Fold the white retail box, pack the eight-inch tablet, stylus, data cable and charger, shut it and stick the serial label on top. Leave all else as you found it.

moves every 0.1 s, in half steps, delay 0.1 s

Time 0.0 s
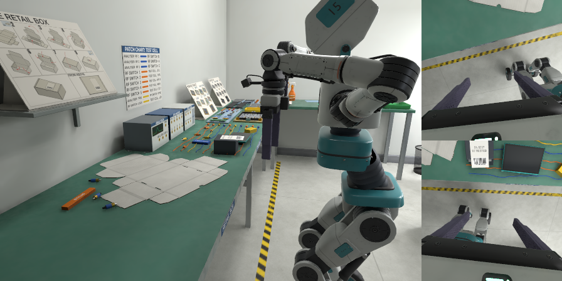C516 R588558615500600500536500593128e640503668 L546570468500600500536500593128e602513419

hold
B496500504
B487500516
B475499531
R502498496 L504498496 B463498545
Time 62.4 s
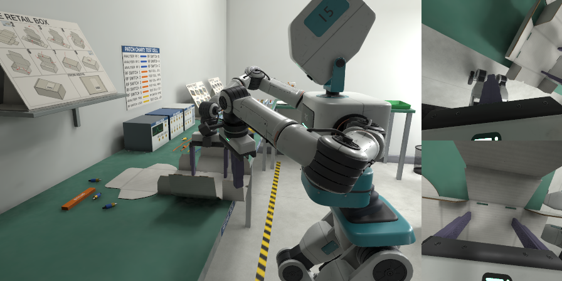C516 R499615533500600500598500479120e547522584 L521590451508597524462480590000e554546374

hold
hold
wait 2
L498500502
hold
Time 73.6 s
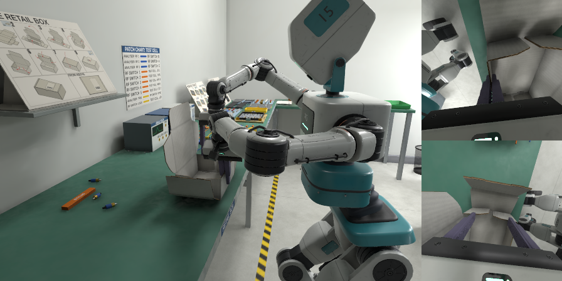C516 R506597542499600500597501476095e557513594 L515609502510590542403499524003e530550402

hold
R510514497
hold
hold
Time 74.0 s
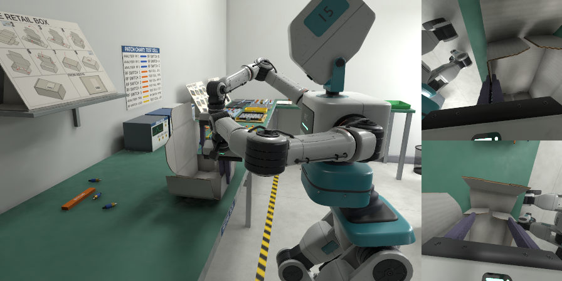C516 R506597541500600500597500475095e557513594 L515609502509590542403499524003e530550402

hold
R508514499500502496495 L496506500500496498540
L496506500500496498540
L496506500498496498540
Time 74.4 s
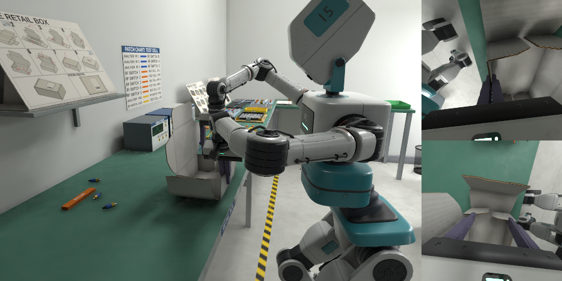C516 R506597541500600500597500474095e557513594 L515609502509590542403499524003e530550402

L496506500498496498540
R506514498 L500502500500498498530
L500500500
hold
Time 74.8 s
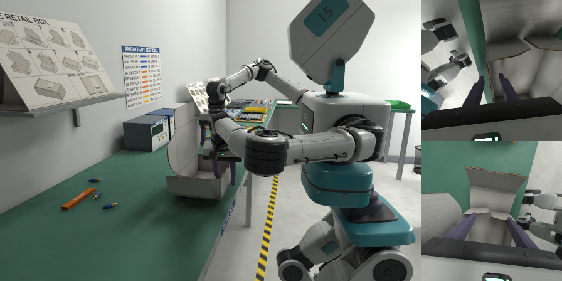C516 R507597541501600500597499474091e557513594 L514610502509591541403500522043e529550402

hold
hold
hold
L498488494
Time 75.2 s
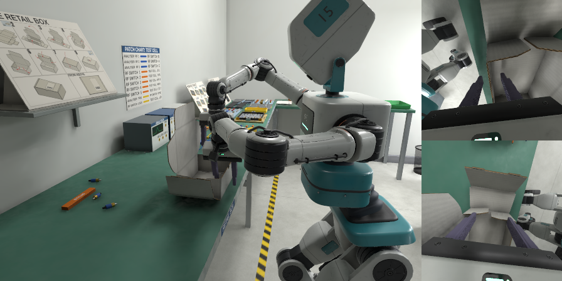C516 R507597541501600500597499474091e557513594 L514610502509591541402500522052e529550402

R502514500 L495466482498502500500
R500514500500500500500 L492446471496506502500
R498514502 L489434467494508504500
R498514502500500500500 L485432463498516506500
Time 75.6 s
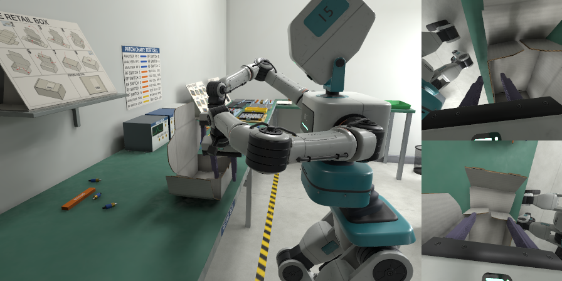C516 R507597541501600500597499474091e557513594 L514603499510591540403500524052e531547401

R496514502 L479438458503528510500
R496514502500500500500 L471446456507538517500
L467448455511548519500
L465452455514552521500e516496477
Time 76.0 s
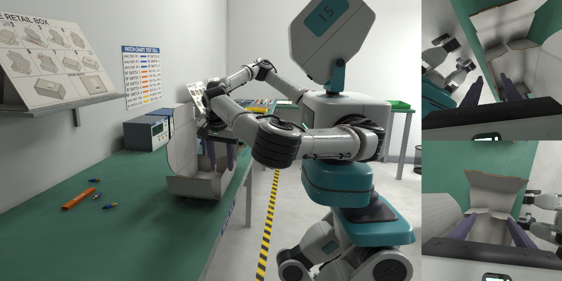C516 R506597541500600500597500474091e557513594 L510589490509591540410491542052e534543396

L463456455514554521500
L462460453514554523500
L460470449514552523500
L456484442516552525500
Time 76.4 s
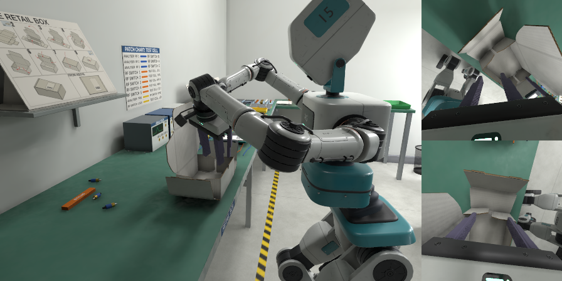C516 R506597541500600500597500474091e557513594 L502578480512588545436472572052e537543392

L455492440518552528500
L455498438518550528500
L455500440516548527500
L458500446514544523500
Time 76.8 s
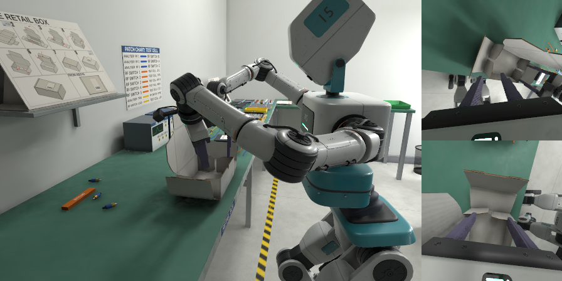C516 R506597541500600500597500474091e557513594 L493575466513584552474452584052e539547388

L467500459511534519500
L480502474505520512500
L491500489502508506500
hold
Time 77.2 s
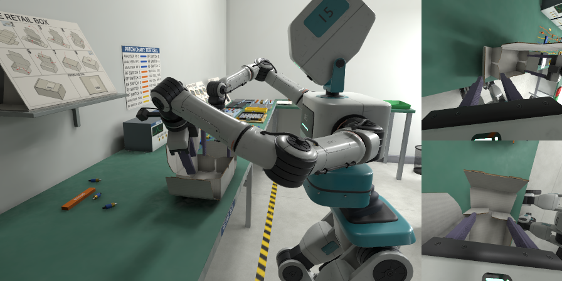C516 R506597541500600500597500474091e557513594 L487575456515582556504443582052e539549388

L498502502
hold
hold
L484520479504500498500
L467542457508502497500
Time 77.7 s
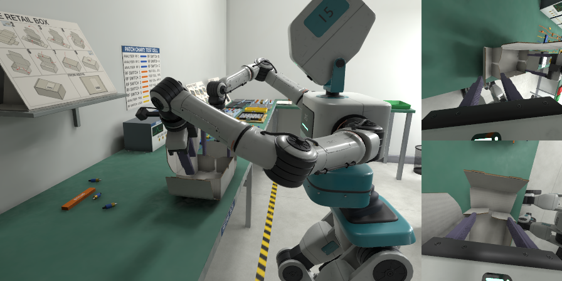C516 R506597541500600500597500474091e557513594 L486575457515582556504443582052e539549388

L460558447510502497500
L464564453508500497500
L476572472506500498500e504522496
L492576497
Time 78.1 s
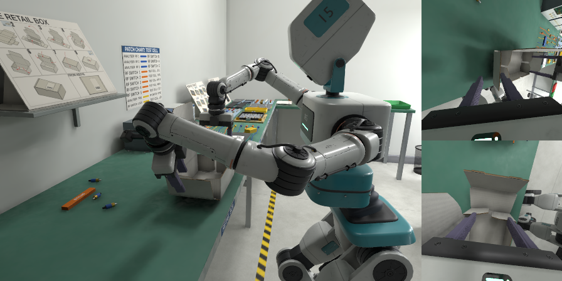C516 R506597541500600500597500474091e557513594 L480586446517577561504437578052e538554389

L506568527500502502500
L514554549500504504500
L521530566502508506500
L524510574503510508500
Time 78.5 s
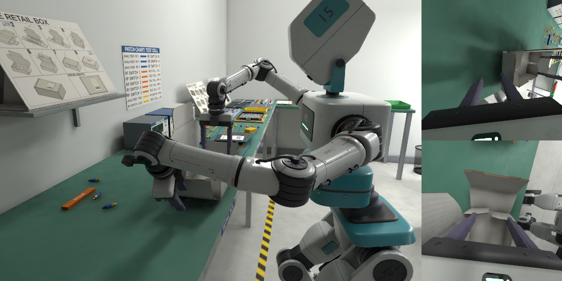C516 R506597541500600500597500474091e557513594 L480600451518576562506436577052e539560388

L524494576503510510500
L524484576501510510500
L524482574502510506500
L522486572500508504500
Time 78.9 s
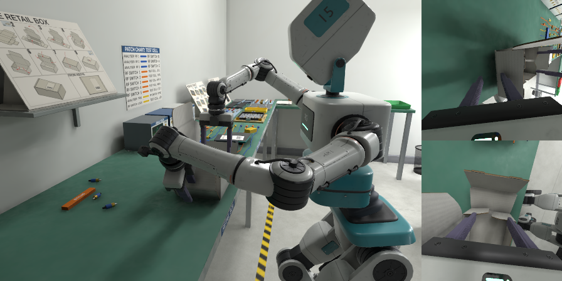C516 R506597541500600500597500474091e557513594 L485599467516577562516436575052e539561389

L521492568494504504500
L521496566486502505500
L517506558475502506500e473468540
L514512547465502509500e470460550
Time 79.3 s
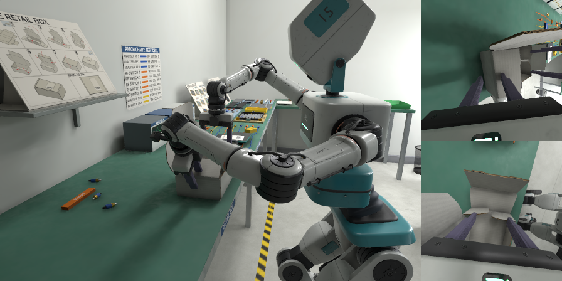C516 R506597541500600500597500474090e557513594 L490597482516580558521440577052e534560395

L509518535457500513500
L505524518453500514500
L500520506459500513500
L498516502469500508500
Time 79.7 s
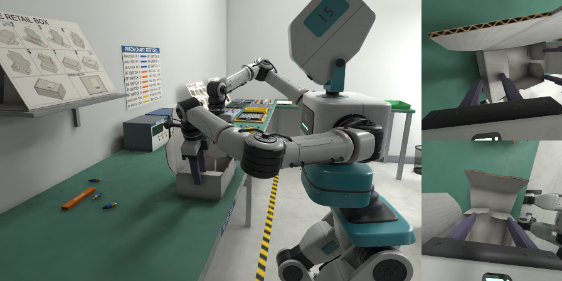C516 R506597541500600500597500474090e557513594 L492599489508595532525467591052e527551407

L498510502482500505500
hold
hold
hold
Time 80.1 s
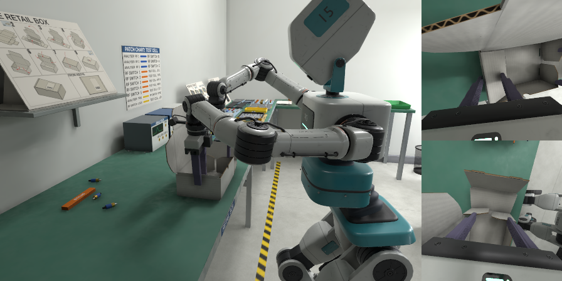C516 R506597541500600500597500474090e557513594 L492601490505598517526482595052e525547414

L492512499497498514500
L488520499494498528500
L482524499493498538500
L478524500493496544500
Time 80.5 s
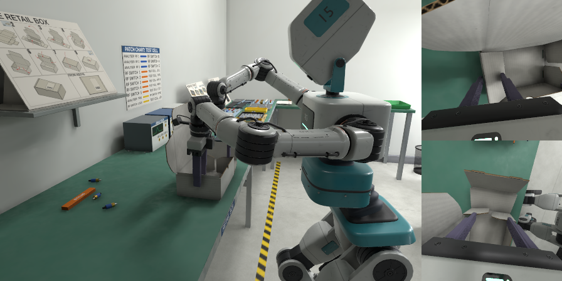C516 R506597541500600500597500474090e557513594 L491603489494599515527487595052e526547412

L474524500496496546500
L470522500502498544500
L466520497508498545500
L466516499512500545500
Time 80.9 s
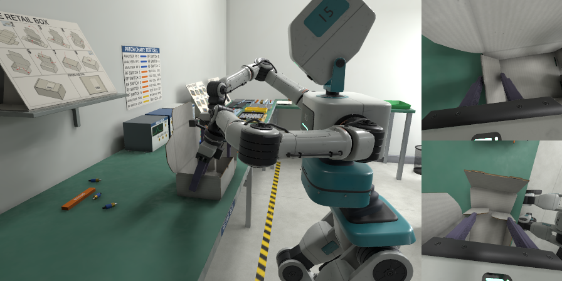C516 R506597541499600500597500474090e557513594 L486608489462592511527499596052e527548408

L470512498513500543500
L472508496513500541500
L478506498509500535500
L484504499506500525500
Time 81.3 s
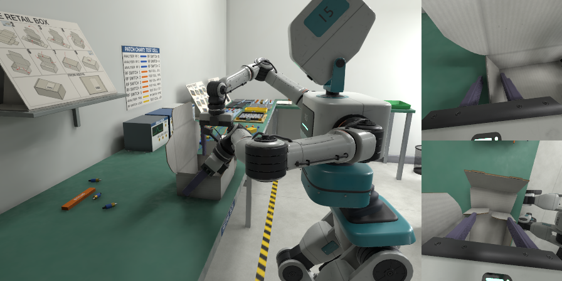C516 R506597541499600500597501474090e557513594 L480610489435573519527499596052e530554401

L488504497503498512500
hold
hold
L494504500498500500460
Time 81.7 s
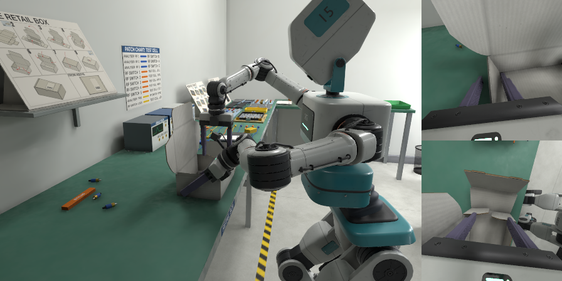C516 R506597541499600500597501474090e557513594 L478610488426564521527499596052e531557400

L494504500498500500460
L494504498498498500460
hold
L494502496498498500464
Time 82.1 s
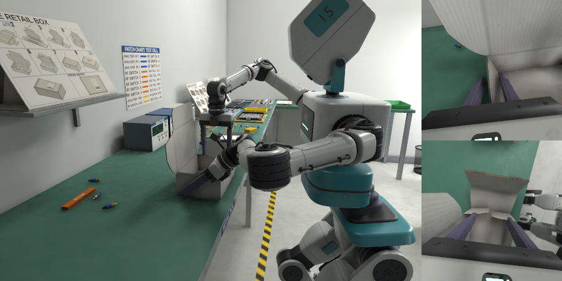C516 R506597541499600500597500474090e557513594 L478611490427564522528499596022e531557400

L493500491
hold
L496504500500500502500
L496510500502500504500
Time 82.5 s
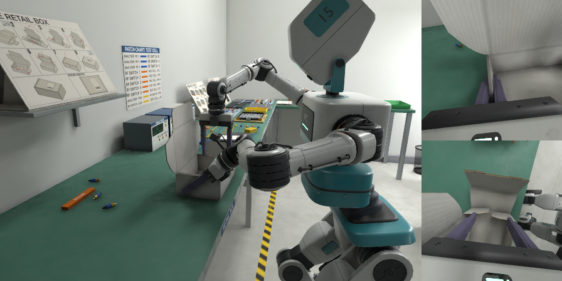C516 R506597541499600500597500474090e557513594 L478611488426565520527500596010e531557400

L494516500502500504500
L494524500502500504500
L494532502502500504500
L494538502502502506500
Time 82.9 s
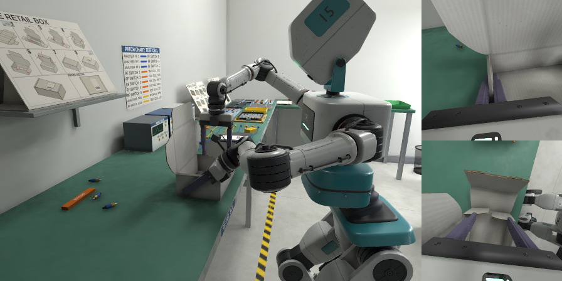C516 R506597541499600500597501474090e557513594 L478611488425563520526500596009e531558400

L494542502
L494544502504500504500
hold
L494542502
